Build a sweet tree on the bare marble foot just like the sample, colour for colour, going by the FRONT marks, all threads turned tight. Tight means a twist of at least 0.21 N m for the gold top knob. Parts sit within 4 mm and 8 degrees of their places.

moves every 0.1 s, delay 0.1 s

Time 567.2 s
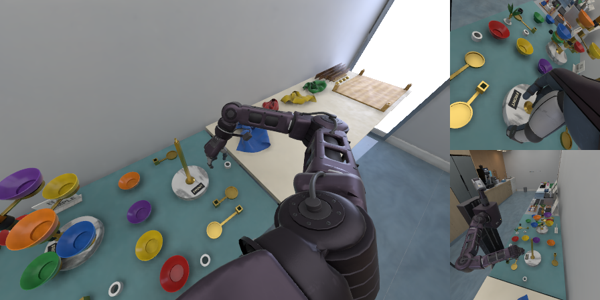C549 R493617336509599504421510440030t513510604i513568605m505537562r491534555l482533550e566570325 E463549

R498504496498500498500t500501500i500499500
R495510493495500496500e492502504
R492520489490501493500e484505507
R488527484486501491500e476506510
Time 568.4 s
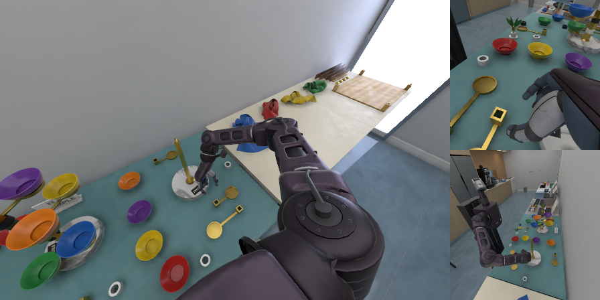C549 R485642321537585462421507439029t513511604i513567605m505537562r491534555l482533550e542577332 E463549

hold
hold
hold
R501504497t500504500i500497500
R503509494t501516498i501485498m500500498r500500499l501500499
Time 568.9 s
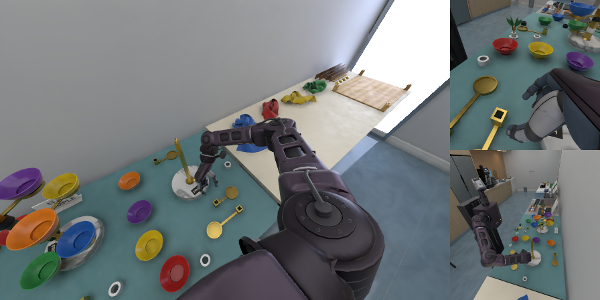C549 R485642321537584462421507439029t513511604i513567605m505537562r491534555l482533550e541577332 E463549

R506518490500499501500t500506500i500495500m500499500r500499500l501500500
R508524487t501517496i501484496m500500498r500500498l500500499
R508527486500498500500t499494501i499506501m500500501r500500501l500500501
R508525486
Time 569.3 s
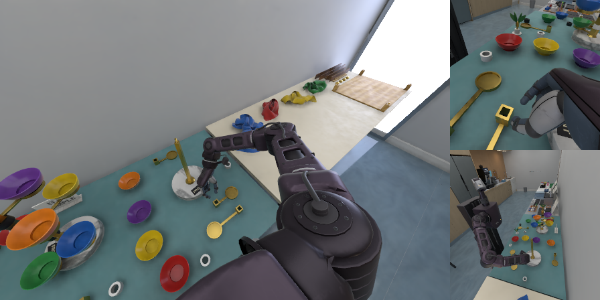C549 R488651317537585462422507438008t513525603i514554604m505536561r492534554l482533549e542581330 E463549

R507521488500499500500
R506517490
R504511493
R502507495
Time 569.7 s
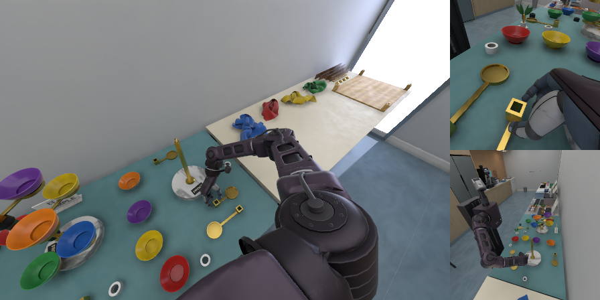C549 R490657314537585462422506438022t512515604i513564605m505536562r492534556l482533550e543584329 E463549

R501503498
hold
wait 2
Rt501506500i500495500
hold
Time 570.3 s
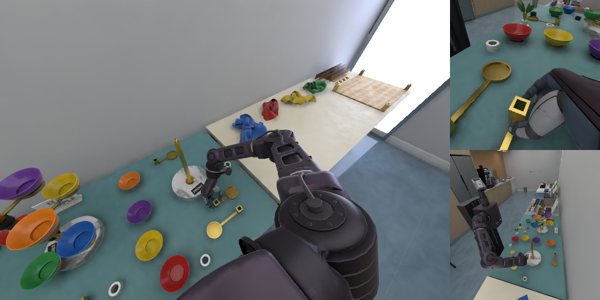C549 R490658313537585462422506438023t512515604i513564605m505536562r492534556l482533550e543585328 E463549

Rt500506500i500495500
Rt500504500i500494500
Rt500504500
Rt500504500i500494500
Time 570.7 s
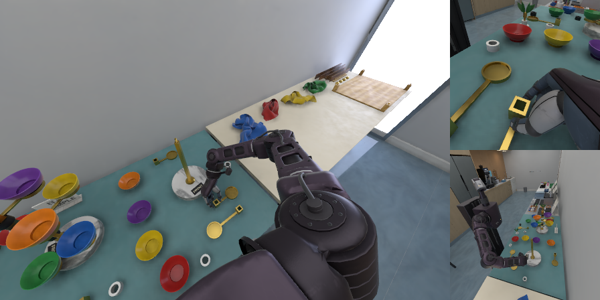C549 R490658313537585462422506438013t513521605i513558606m505536562r492534556l482533550e543585328 E463549

Rt501506498i501492498
Rt502520493i503479492m500500498r500500498l500500498
Rt504532486i506469484m500500497
Rt504535483i507468482r500500497l501500498
Rt504535483i507467482m500500497l501500498
Rr500500498
Rm500500497r500500498l500500498
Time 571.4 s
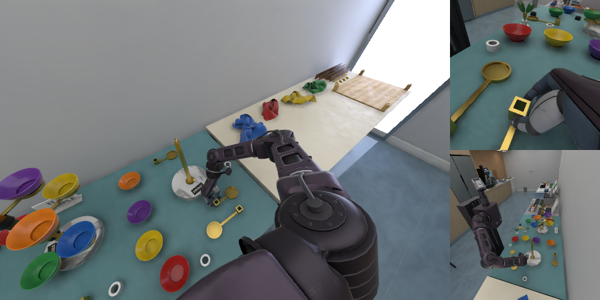C549 R490658313537585462422506438009t512524604i513553605m505537558r492534553l483533547e543585328 E463549

Rr500500498l500500498
hold
Rm500500498r500500498l500501498
R500495499
R500490499
R499480499m500501498r500501498l500501499e506487505
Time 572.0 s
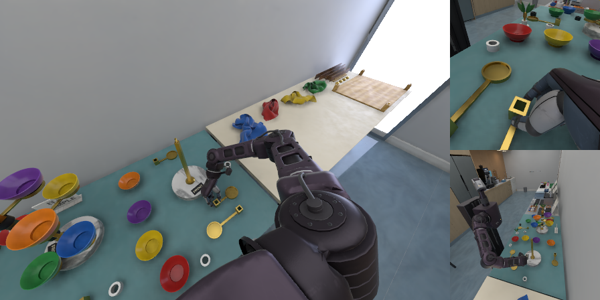C549 R490658313537585462422506438009t512524604i513554605m506537555r492534549l482534544e543585328 E463549

R499471499e509482506
R497458499500502500500t508535482l500501499e513477506
R496448498500504500500e517474505
R494439498500506500500e518471505
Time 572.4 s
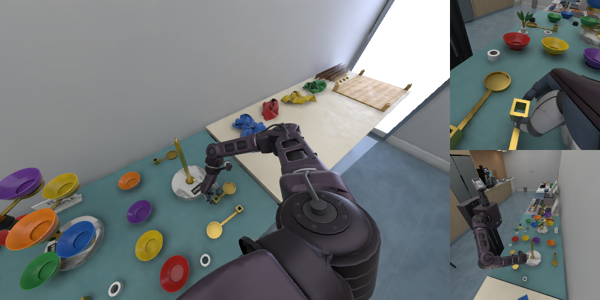C549 R490646313536585462421506439009t508524604i513554605m506538553r492535548l482535543e548577330 E463549

R493435497500507499500r500501499
R492432497500508499500
R492430497500508499500
R491430497500508500500t510535482r500501500
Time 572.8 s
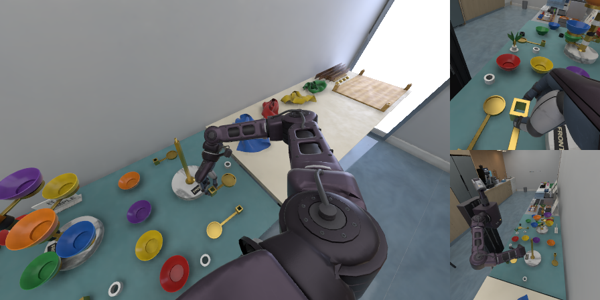C549 R488625312534585459417507445009t509524604i513554605m506538553r492535547l482535543e553569332 E463549

R491429497499508500500e509472501
R491429497499509500500e506472501
R491429497499509499500e504473501
R490433499500509499500e500475502
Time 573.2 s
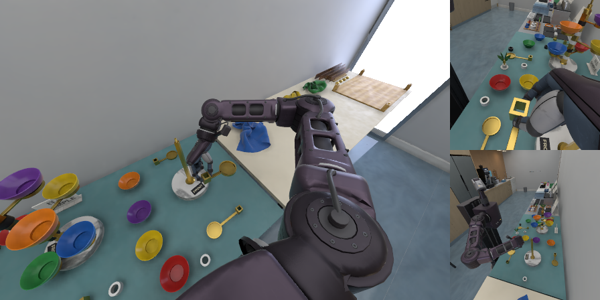C549 R484599311529585456411506454009t510524604i513554605m506538553r492536547l482535543e556559332 E463549

R488438503500509499500t510535482e495474502
R484452513500510500500e493475502
R479465524500512500500e486481504
R473484538500514500500e481485505
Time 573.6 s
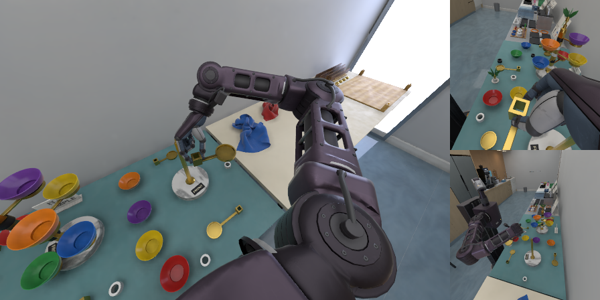C549 R480577313524585453406507465010t513524604i513554605m506538553r492536547l482535543e555549333 E463549

R469496548500515500500e477490506
R467507553500515500500e472496507
R468512552500515499500t502535483i507468483e469502507
R472514544501513499500e472502505
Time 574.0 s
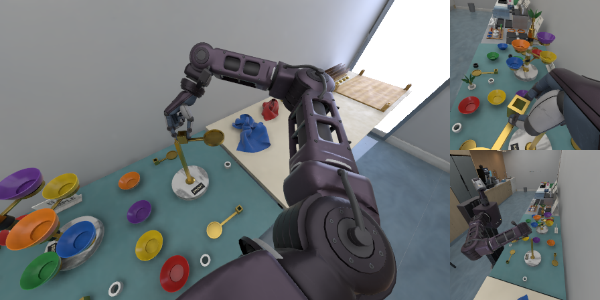C549 R469573329514585448402506483009t517524604i513553605m506538553r492536547l482535543e547545335 E463549

R478514533501511499500
R486511520501507500500
R493509509
R497505502
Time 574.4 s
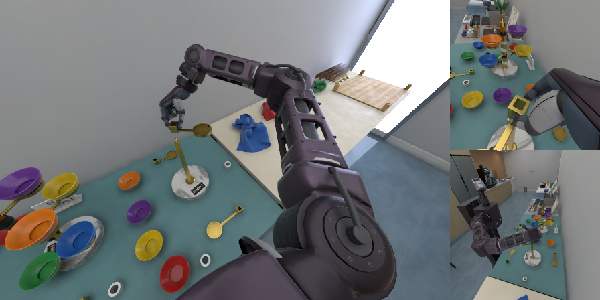C550 R460577343508584447400507497009t515524604i513554605m506538553r492536547l482535543e538546336 E463549

hold
hold
R500500498t502535482
hold
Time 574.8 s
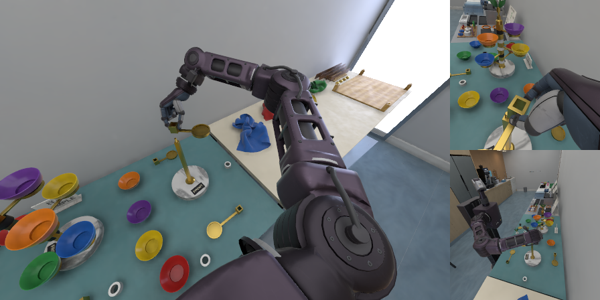C549 R460579344507584447400507498009t515524604i513554605m506538553r492536547l482535543e537546336 E463549

R500500496501500499500
R500501492503500499500
R501504488504500498500
R501508486504500498500
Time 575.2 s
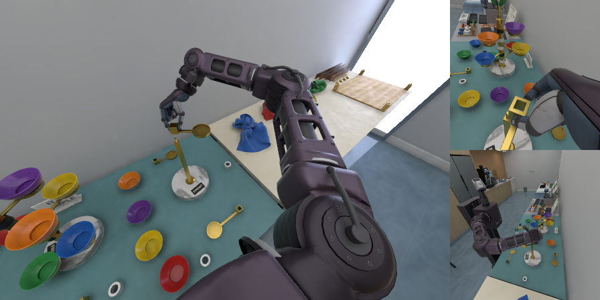C550 R460579343508585448400508498009t512524604i513554605m506538553r492536547l482535543e538546336 E463549

R501510488503499498500
R500510492
R500507497
hold
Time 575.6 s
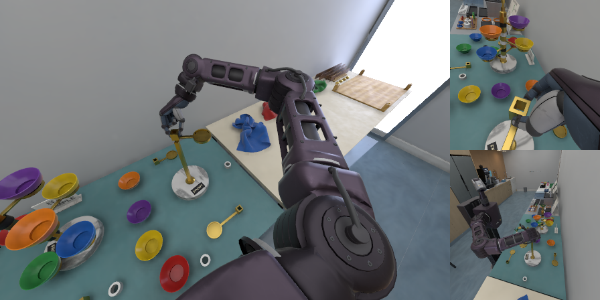C549 R460583339510587452400510498009t512524604i513554605m506538553r492536547l482535543e539547336 E463549

hold
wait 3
R500498498
R500498497
hold
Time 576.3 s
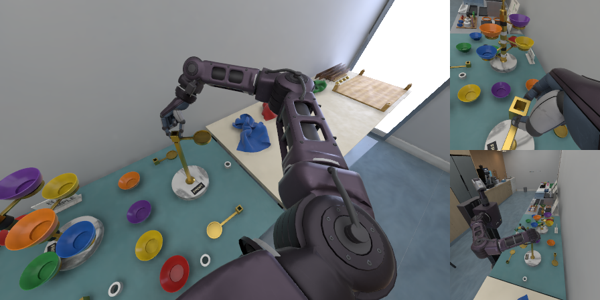C549 R460584339510587451400510498009t512524604i513554605m506538553r492536547l482535543e540547336 E463549

hold
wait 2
R500501499
R499504499
R499506499
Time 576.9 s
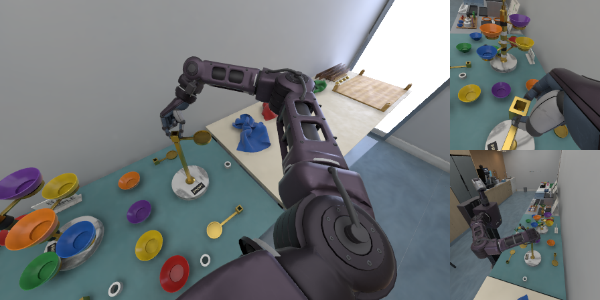C549 R460584339510587452400510498009t512524604i513554605m506538553r492536547l482535543e540547336 E463549

R499506499
R500505499
R500505499
R500504499
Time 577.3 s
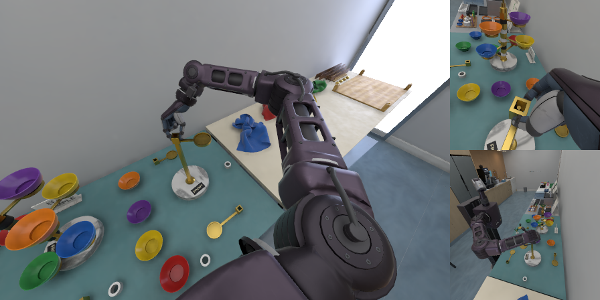C549 R460586339510587451400510497009t512524604i513554605m506538553r492536547l482535543e540549336 E463549

hold
R500499499
hold
hold
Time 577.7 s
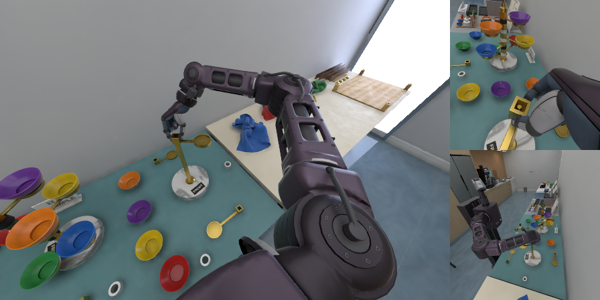C549 R460587339509587451400509497009t512524604i513554605m506538553r492536547l482535543e539549337 E463549

hold
hold
hold
R500500499500500500500
R500502499
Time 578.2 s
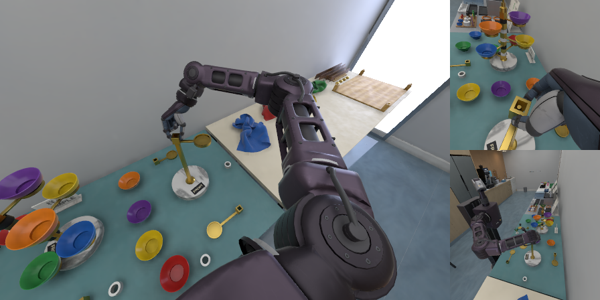C549 R460587339509587451400509498009t512524604i513554605m506538553r492536547l482535543e540549336 E463549

R500503499
hold
R499499499
R500499499
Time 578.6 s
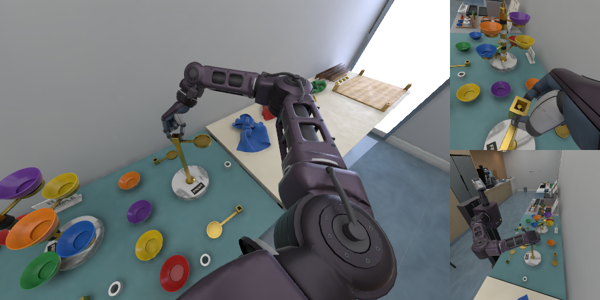C549 R460587339509587451400509498009t512524604i513554605m506538553r492536547l482535543e540549337 E463549

hold
hold
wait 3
R500501499
R499503498
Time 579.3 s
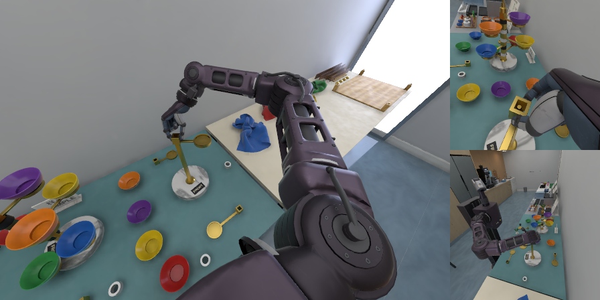C549 R460587339509587451400509498009t512524604i513554605m506538553r492536547l482535543e540549336 E463549

Rt506535483i507467482
hold
R500499499
hold
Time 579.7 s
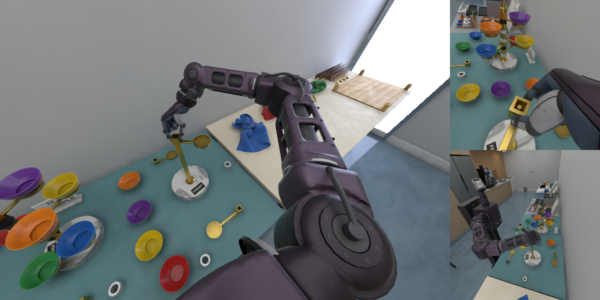C549 R460587339509587451400509498009t513524604i513554605m506538553r492536547l482535543e540549337 E463549

hold
hold
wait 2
R500503499
R500509499
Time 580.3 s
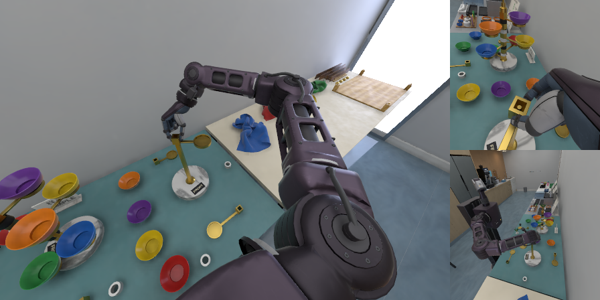C549 R460587339509587451400509498009t513524604i513554605m506538553r492536547l482535543e540549336 E463549

R500522499
R500535499
R500544499
R500549499
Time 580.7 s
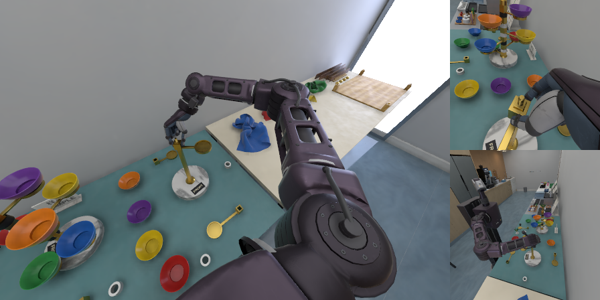C549 R460596339509587451400509497009t513524604i513554605m506538553r492536547l482535543e540553337 E463549

R500551499e495523499
R500552499e495521498
R500552499e492522498
R500552499e491525497
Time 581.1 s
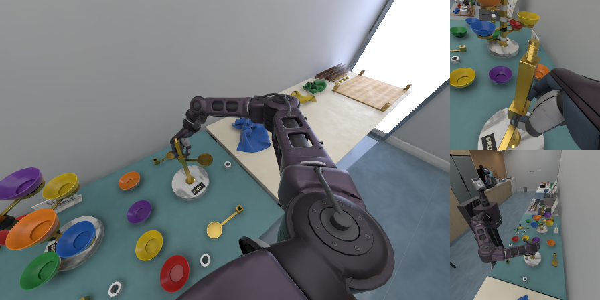C549 R460615339509587451400509497009t513524604i513554605m506538553r492536547l482535543e538561336 E463549

R500552499e491528495
R500552499e488526495
R500549499
R500545499
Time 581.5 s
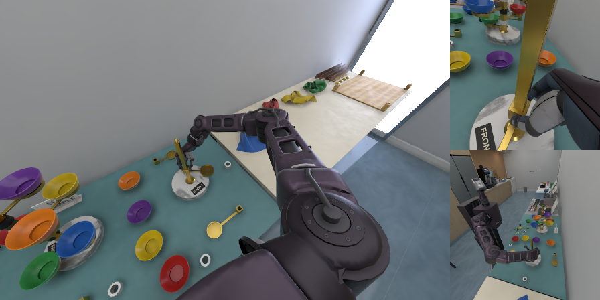C549 R460635339509587451400509497009t513524604i513554605m506538553r492536547l482535543e534571335 E463549

R500535499
R500525499
R500515499
R500508499
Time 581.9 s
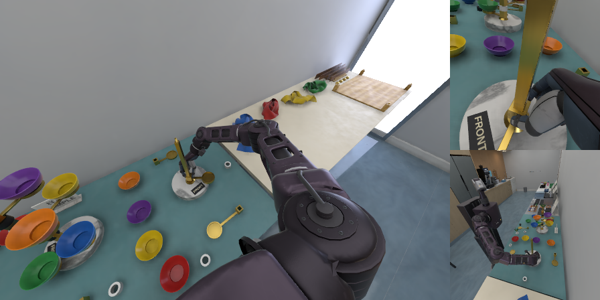C549 R460647339509587451400509497009t513524604i513554605m506538553r492536547l482535543e530579332 E463549

hold
hold
hold
hold
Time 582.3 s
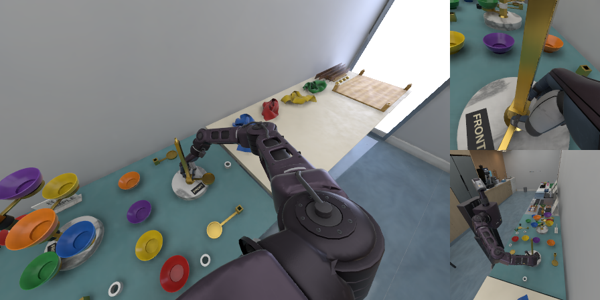C549 R460649339509587451400509498009t513524604i513554605m506538553r492536547l482535543e529581332 E463549

hold
hold
R501499500
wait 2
Rt503527489i505474488
Rt501510497i502490497
Rt500499500i500501500
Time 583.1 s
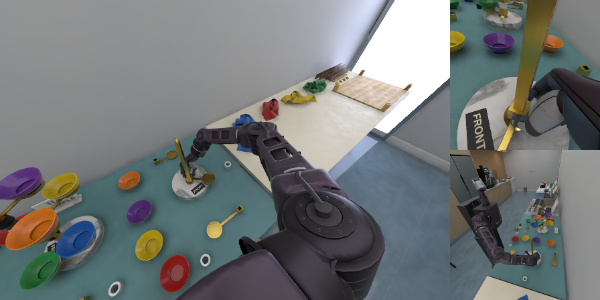C549 R460649339509587451400509497010t513524604i513554605m506538553r492536547l482535543e529581332 E463549

Rt500497500i500503500
R500499499t500495500i500504500
Rt500484500i500514500m500499504r500498502l500498502
Rt500488500i500514499m500499506r500497503l500499502
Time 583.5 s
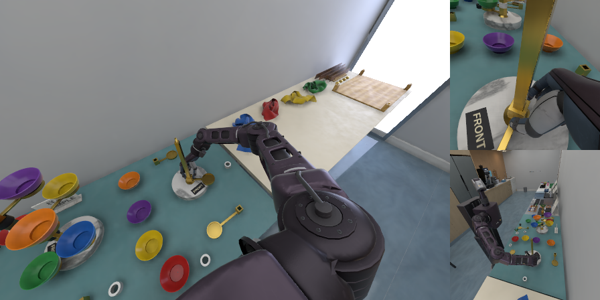C549 R460649339509587451400509498017t513519604i513559606m506538553r492536547l482535543e529581332 E463549

Rt500493500i500507500m500499506r500499505l500498504
Rm500500505r500500503
Ri500498500r500500502l500500502
Rm500500502r500500502l501500501
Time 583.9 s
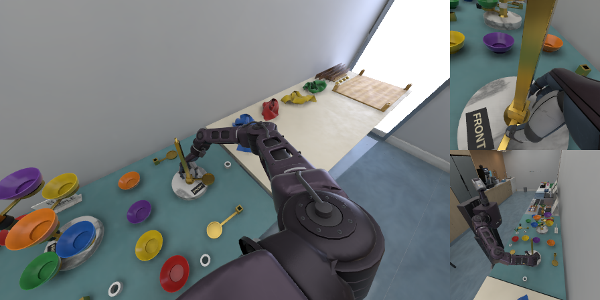C549 R460649339509587451400509498031t513509604i513569606m506536561r492534552l482533547e529581332 E463549

Rl501500501
Rr500500502l501499502
hold
R500499500r500500502
R500496502l500500501
R500493507
R500487514
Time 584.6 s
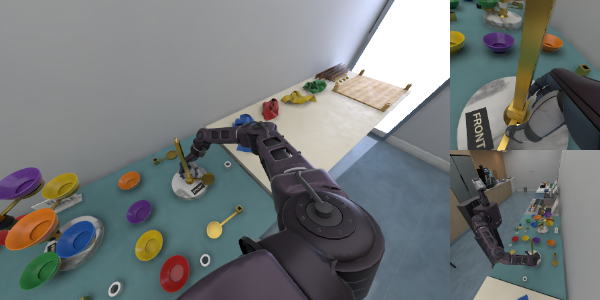C549 R460649339509587451400509497030t513509605i513568605m506536562r492534555l482532550e529580332 E463549

R501481520500501500500
R505473526500505500500
R510466531500510500500
R519459533500518501500e529475507
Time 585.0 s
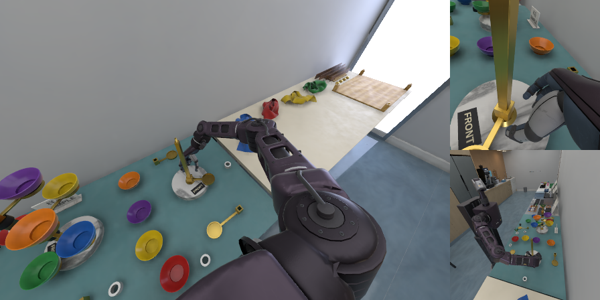C549 R460642346508587451400509499030t513509605i513568605m506536562r492534556l482532550e528578333 E463549

R525453532500524501500e543470505
R532449531500531502500e555467501
R536445531500535502500
R538444530500537502500
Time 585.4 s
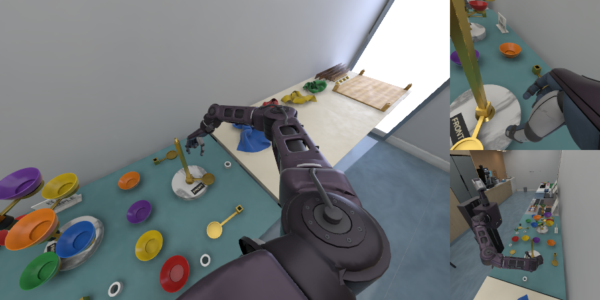C550 R468626359493587451404508527030t513509605i513568605m506536562r492534556l482532550e542567334 E463549

R537444529500537502500
R533449526500534502500
R528456523500530502500
R521467517500522501500
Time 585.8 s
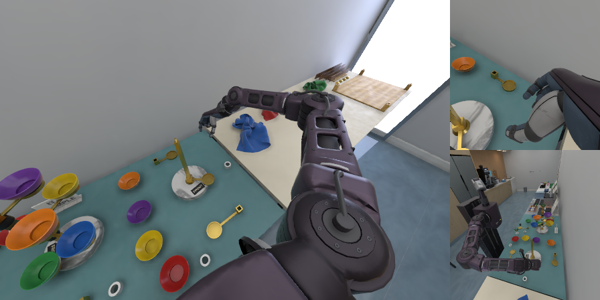C549 R482604372468586462430505571030t513509605i513568605m506536562r492534556l482532550e564555329 E463549

R514478511500515501500
R507489505
R502495501500503500500
hold
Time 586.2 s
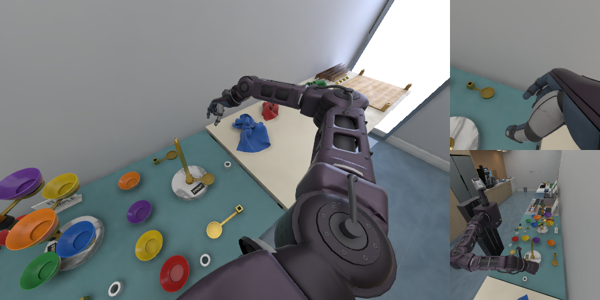C549 R487597376460586468443505582030t513509605i513568605m506536562r492534556l482532550e568553327 E463549

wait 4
R499500499
hold
hold
R499500498
hold
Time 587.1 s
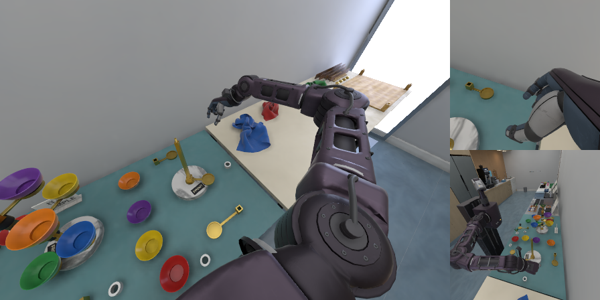C549 R487597376460586468444505583030t513509605i513568605m506536562r492534556l482532550e568553327 E463549

hold
B500503498
B498512493
B497525484
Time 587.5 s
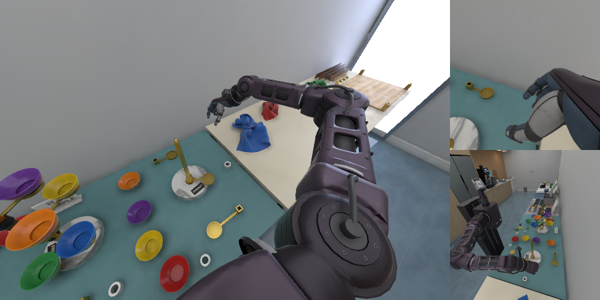C550 R487597376460586468444505583030t513509605i513568605m506536562r492534556l482532550e567553327 E463549

B495539476
B495550469
B494559464
B494564460
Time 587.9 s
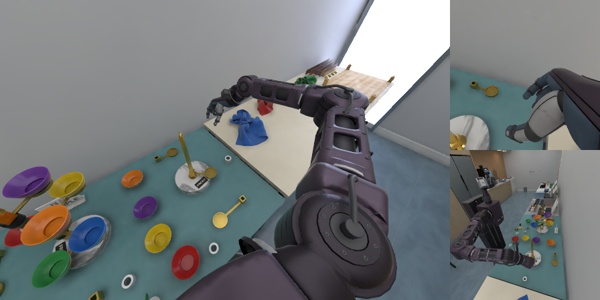C549 R486597376461586468444505583030t513509605i513568605m506536562r492534556l482532550e568552330 E463549

B493567459
B493565460
B494560463
B495553467
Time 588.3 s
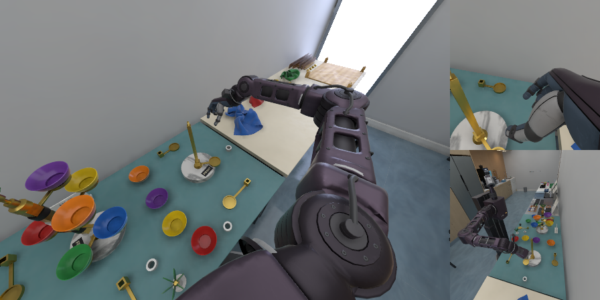C549 R487596376461586468444505583030t513509605i513568605m506536562r492534556l482532550e568553328 E463549

B496543473
B496532480
B498517489
hold
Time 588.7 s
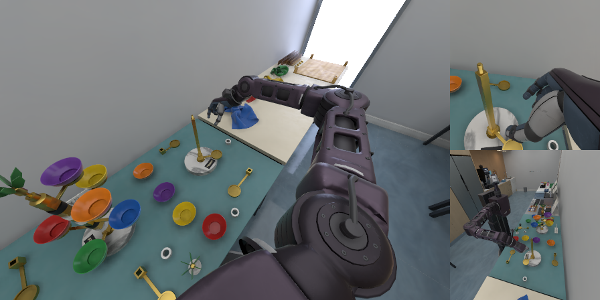C549 R487597377461586468444505583030t513509605i513568605m506536562r492534556l482532550e569553329 E463549

hold
hold
hold
hold
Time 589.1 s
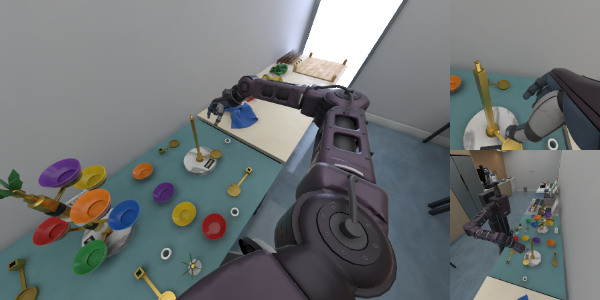C550 R487597376460586468444505583030t513509605i513568605m506536562r492534556l482532550e567553326 E463549

hold
hold
hold
Ri500501500m500500501
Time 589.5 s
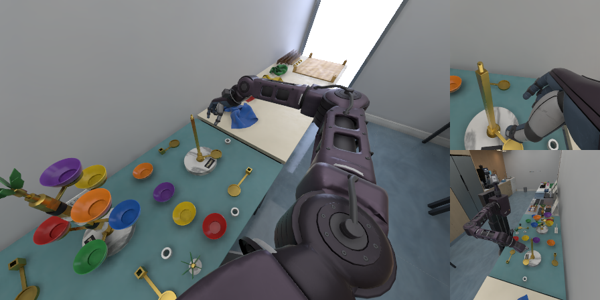C549 R487597376460586468444505583030t513509605i513568605m506536562r492534556l482532550e568553327 E463549

Rt499496501i501507501m499501510
Rt499488501i504514501m498511529
Rt500483499i505515500m499537539
Rt500485497i505512498m500549530
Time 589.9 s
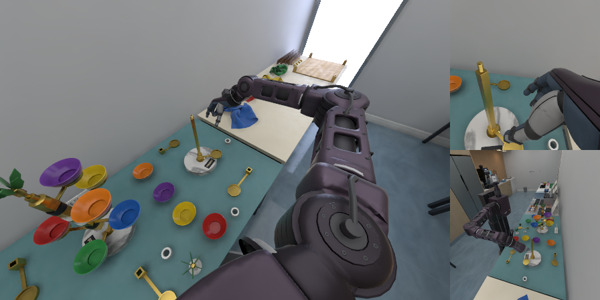C549 R487597376460586468444505583047t512501606i515580606m504541584r492534556l482532550e568553327 E463549

Ri504507498m502535514
Rt500496499m502521501
Ri501503499m501509499
hold
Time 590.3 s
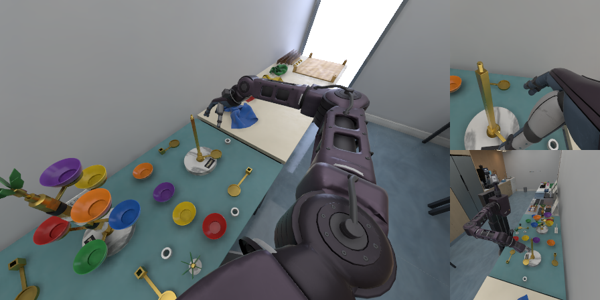C549 R487597376460586468444505583081t512489603i520587605m506586606r492534556l482532550e568553327 E463549

hold
R502504501500503500500t500504501i500496500m500495500
R506510504500507500500t500512501i500488501m500488500
R513521509501513501500t500514501i500489500m500488500
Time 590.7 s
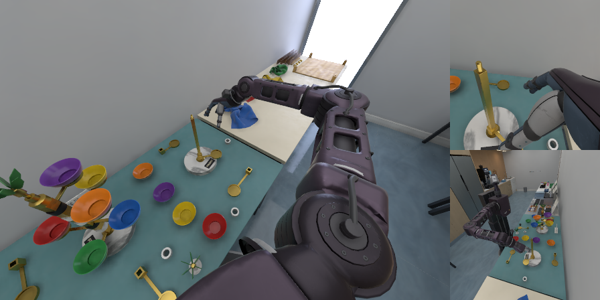C549 R487598377460586469446505584081t513492604i520585606m506586605r492534556l482532550e568553327 E463549

R518530514501519501500t500512500i500493499m500489500
R524539520501525501500t500505500i500499499m500495500
R527545523501528501500t500502500m500499500
R529549524502530501500t500507500i500496500m500497500r500500499l500501499
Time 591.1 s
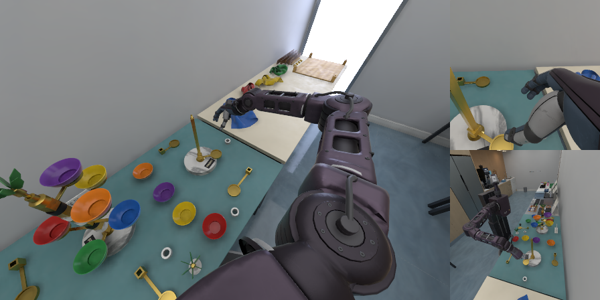C549 R494609383452586480468504595057t513505604i520575605m506574605r492534556l482532550e570555325 E463549

R529550523502531501500t500501500i500497500m500498500r499500500l500501500
R528549523502531501500t500505500i500497500m500497500
R528548523502531501500t500497500i501500500m499500500l500500501
R525544522502528500500m500501500
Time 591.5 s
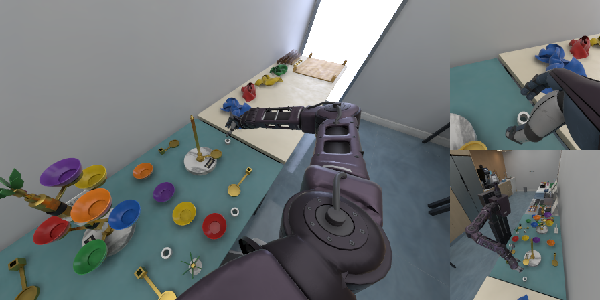C549 R505628393448585501506502600050t513509605i520572605m505572605r491534555l482533550e570561325 E463549

R522538519502525500500t500497500m500501500
R516528515502519500500
R511519510502514500500i499500500
R505509505
